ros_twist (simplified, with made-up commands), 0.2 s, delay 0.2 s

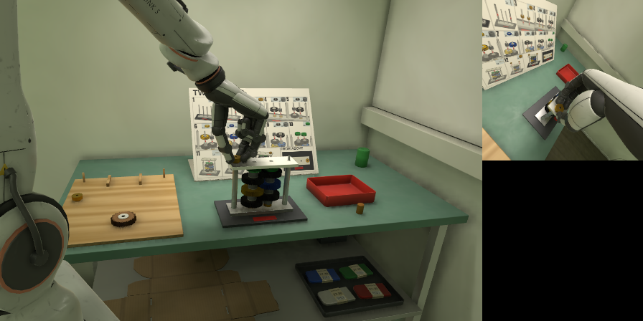R 585 152 168, 0 0 -100, 96 -26 0, 14, tips 17 50 175, 34 87 178, 8 84 176, -15 60 80, -31 60 72. Base. Camera 8 -399 459, 69 63 -36, 69 -72 5

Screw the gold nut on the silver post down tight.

twist: {linear: {x: -0.001, y: 0.003, z: 0.001}, angular: {x: 0.01, y: -0.01, z: -0.29}}
gripper: {position: 0.000}
thumb: {thumb_x: 0.000, thumb_y: 0.000, thumb_z: 0.000}
index: {index_x: -0.001, index_y: -0.005, index_z: -0.002}
middle: {middle_x: 0.000, middle_y: 0.000, middle_z: 0.000}
ring: {ring_x: 0.000, ring_y: 0.000, ring_z: 0.000}
little: {little_x: 0.000, little_y: 0.000, little_z: 0.000}
cmd_vel: {linear: {x: 0.000, y: 0.000}, angular: {z: 0.00}}
